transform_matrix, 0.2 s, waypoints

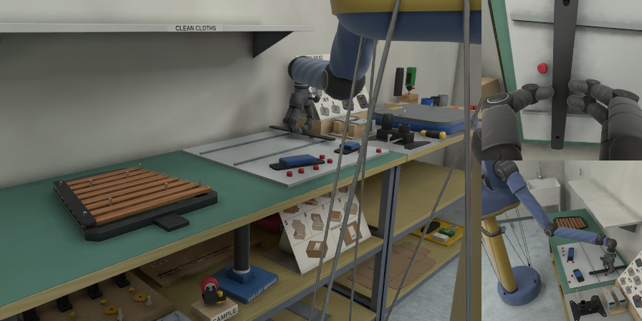R 417 -1002 797, 0 0 -100, 48 88 0, 22, tips 0 -25 159, 15 20 160, -15 20 160. Base. Camera 82 763 1199, 30 -91 -28, -95 -32 0
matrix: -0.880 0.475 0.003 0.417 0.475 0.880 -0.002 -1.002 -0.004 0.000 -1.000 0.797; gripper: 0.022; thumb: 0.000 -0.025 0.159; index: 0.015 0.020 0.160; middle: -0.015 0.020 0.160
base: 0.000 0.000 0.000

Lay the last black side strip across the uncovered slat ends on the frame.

matrix: -0.880 0.475 0.003 0.421 0.475 0.880 -0.001 -0.992 -0.003 0.000 -1.000 0.822; gripper: 0.008; thumb: 0.000 -0.020 0.157; index: 0.015 0.016 0.159; middle: -0.015 0.016 0.158
